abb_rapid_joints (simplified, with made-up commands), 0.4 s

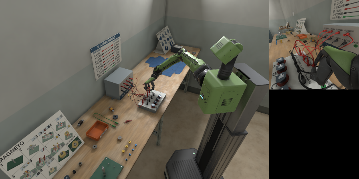R joints -47 88 74 46 110, 364 -487 69, 1 59 -81, 100 3 4, 1, tips 18 34 106, 19 56 108, 7 45 63, -10 43 55. Torso joints 716. Base. Camera 645 751 1059, -9 -79 -61, -99 12 -1
MoveAbsJ [-46.8,87.8,73.6,45.9,109.5], v10, fine, tool0;
g_MoveTo 1.4;
Set_thumb [17.8,34.2,106.4];
Set_index [18.6,56.2,108.3];
Set_middle [6.6,45.0,62.6];
Set_ring [-10.0,43.3,55.3];
Set_torso [716.3];
Set_base [0.0,0.0,0.0];

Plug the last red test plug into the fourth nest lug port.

MoveAbsJ [-47.1,87.7,74.1,44.3,109.9], v20, fine, tool0;
g_MoveTo 0.3;
Set_thumb [18.8,43.3,101.6];
Set_index [20.5,47.1,102.4];
Set_middle [6.6,45.0,62.7];
Set_torso [718.0];
